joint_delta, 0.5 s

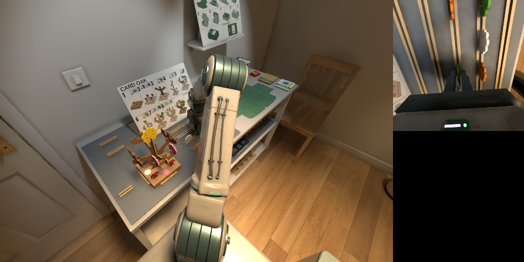R joints 59 40 21 97 -19 46 -119, 448 -371 44, 0 0 -100, -100 -1 0, 13. Torso joints 509. Base. Camera -18 93 684, 51 -50 -70, -70 -72 0

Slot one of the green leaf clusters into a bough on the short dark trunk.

R504483507499507519496488
